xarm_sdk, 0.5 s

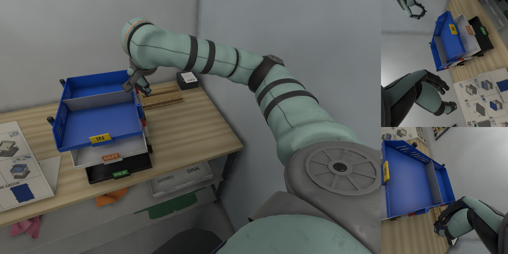R 508 -183 361, 5 -25 -97, 98 20 0, 12, tips 13 26 104, 18 50 105, 3 50 105. L 508 245 396, 55 44 -71, -53 84 10, 28, tips 13 -19 105, 18 -59 106, 3 -59 105. Base. Head -34 46. Camera 74 -45 671, 55 -39 -73, -56 -83 2
right.set_servo_cartesian([507.8, -183.0, 360.9, 179.9, 15.1, 101.4])
right.set_gripper_position(122)
right.move_thumb(13.2, 26.2, 104.4)
right.move_index(18.2, 50.2, 105.4)
right.move_middle(3.3, 50.4, 104.8)
left.set_servo_cartesian([507.8, 244.9, 395.9, 171.6, 44.3, -153.5])
left.set_gripper_position(295)
left.move_thumb(13.1, -18.6, 104.6)
left.move_index(18.1, -59.2, 105.7)
left.move_middle(3.3, -59.2, 104.7)
base.move(0.0, 0.0, 0.0)
head.move(-34.4, 45.9)

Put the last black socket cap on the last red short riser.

right.set_servo_cartesian([540.6, -161.6, 328.1, 178.9, 15.1, 102.9])
right.set_gripper_position(0)
right.move_thumb(13.9, 30.1, 103.5)
right.move_index(17.7, 48.1, 104.9)
right.move_middle(3.6, 50.2, 104.1)
left.set_servo_cartesian([507.7, 244.9, 396.1, 171.6, 44.2, -153.4])
left.set_gripper_position(296)
left.move_thumb(13.2, -18.7, 104.6)
left.move_index(18.0, -58.9, 104.9)
base.move(0.0, 0.1, 0.0)
head.move(-34.3, 45.8)
